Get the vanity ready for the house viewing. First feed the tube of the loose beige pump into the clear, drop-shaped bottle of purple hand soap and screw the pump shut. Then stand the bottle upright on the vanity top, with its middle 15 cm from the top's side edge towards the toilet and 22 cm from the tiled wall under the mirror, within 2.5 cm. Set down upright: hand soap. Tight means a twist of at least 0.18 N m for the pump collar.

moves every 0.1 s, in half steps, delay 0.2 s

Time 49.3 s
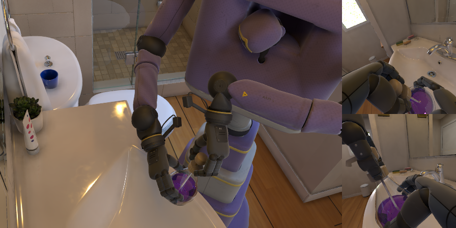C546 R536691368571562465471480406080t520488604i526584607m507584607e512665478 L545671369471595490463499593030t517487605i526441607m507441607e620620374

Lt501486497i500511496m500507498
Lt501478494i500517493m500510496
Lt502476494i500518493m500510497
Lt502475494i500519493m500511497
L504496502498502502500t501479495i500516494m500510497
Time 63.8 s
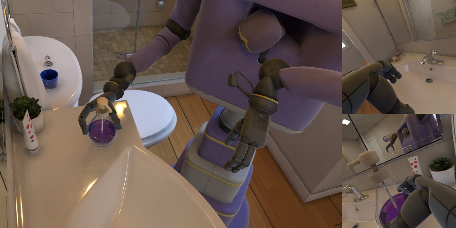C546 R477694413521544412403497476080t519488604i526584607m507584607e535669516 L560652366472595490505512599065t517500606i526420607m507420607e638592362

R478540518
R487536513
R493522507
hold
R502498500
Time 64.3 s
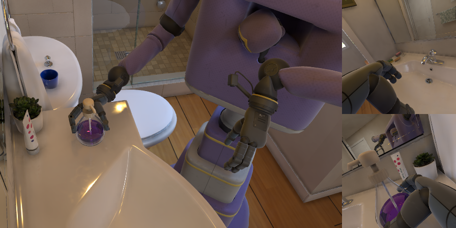C546 R469704419515542411401500483080t519488604i526584607m507584607e529667519 L560652366472595490505512599065t517500606i526420607m507420607e638592362

hold
R502496502
hold
hold
R502496502
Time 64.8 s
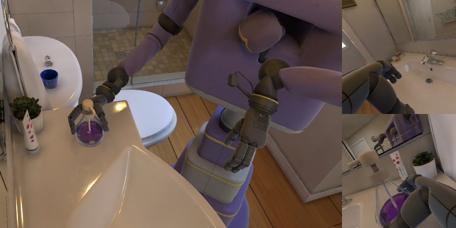C546 R469705419515542411401500483080t519488604i526584607m507584607e527667520 L560652366472595490505512599065t517500606i526420607m507420607e638592362

hold
hold
R502496502
R502500502
R502504502
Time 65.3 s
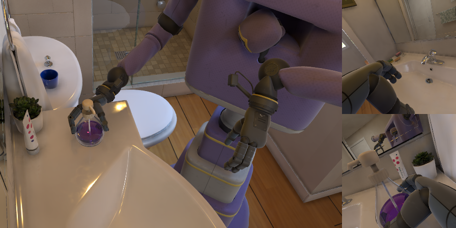C546 R469705419515542411401500483080t519488604i526584607m507584607e527666520 L560652366472595490505512599065t517500606i526420607m507420607e638592362

R502508502
R502508502
R502496502
hold
hold
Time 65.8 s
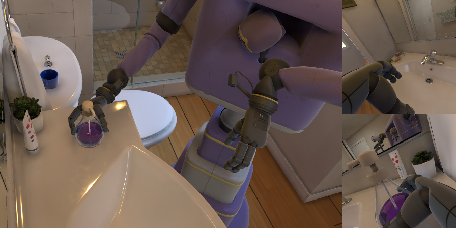C546 R468706419515542410401499483080t520488604i526584607m507584607e525666520 L560652366471595490505512599065t517500606i526420607m507420607e638592362

hold
hold
hold
hold
Rt498530503i500470495m500480499
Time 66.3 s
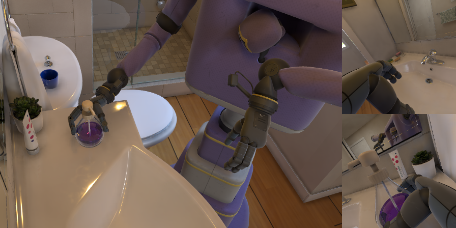C546 R468706419515542411401500483080t520488604i526584607m507584607e526666520 L560652366472595490505512599065t517500606i526420607m507420607e638592362

Rt499515504i500486499m500494499
Rt498496498i500512495m500514494
Rt499485491i500525489m500521491
R502498500t498483488i500525488m500526488
Rt496487490i500516492m500516492
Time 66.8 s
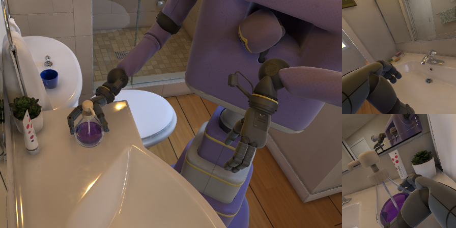C546 R468706419515542411401500483083t519486603i526590604m507590604e526666520 L560652366472595490505512599065t517500606i526420607m507420607e638592362

Rt498495495i500506496m500506496
hold
R501496506t501500500
R501494516
R497492532
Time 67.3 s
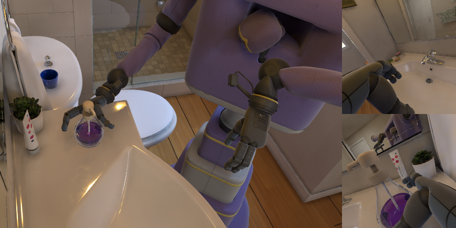C546 R468706420515542411401500483083t517471592i526610594m507610594e526666520 L560652366472595490505512599065t517500606i526420607m507420607e638592362

R494492548
R493488558
R495480564
R496470566
R501464558
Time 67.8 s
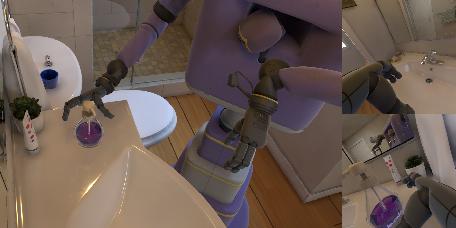C546 R467703432515542411401500483083t517471593i526610594m507610594e521659533 L560652367472595490505512599065t517500606i526420607m507420607e638592362

R506464547
R507466537
R506472529500500500500
R503484514
hold
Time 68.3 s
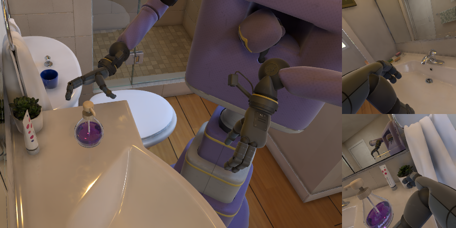C546 R467695444515542411401500483083t517471593i526610594m507610594e522650544 L560652366472595490505512599065t517500606i526420607m507420607e638592362

hold
hold
hold
hold
hold
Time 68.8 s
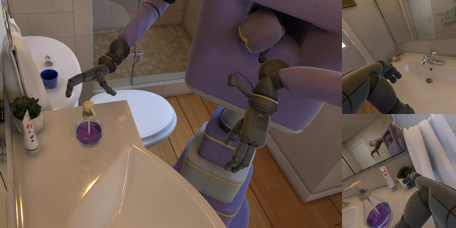C546 R467695444515542411401500483083t517471593i526610594m507610594e522650545 L560652366472595490505512599065t517500606i526420607m507420607e638592362

hold
hold
hold
hold
hold
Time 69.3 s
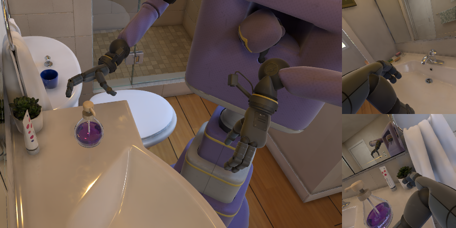C546 R467695444515542411401500483083t517471593i526610594m507610594e522650545 L560652366472595490505512599065t517500606i526420607m507420607e638592362

hold
hold
hold
hold
hold
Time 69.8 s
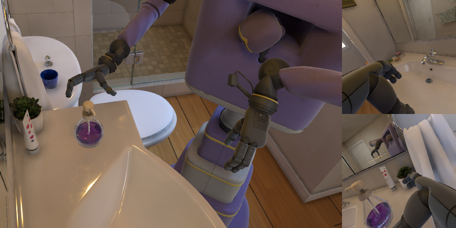C546 R467695444515542411401500483083t517471593i526610594m507610594e522650545 L560652366472595490505512599065t517500606i526420607m507420607e638592362

hold
hold
hold
hold
hold
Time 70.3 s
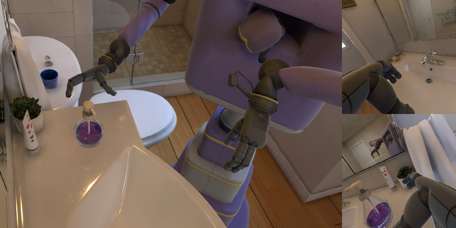C546 R467695444515542411401500483083t517471593i526610594m507610594e522650545 L560652366472595490505512599065t517500606i526420607m507420607e638592362

done
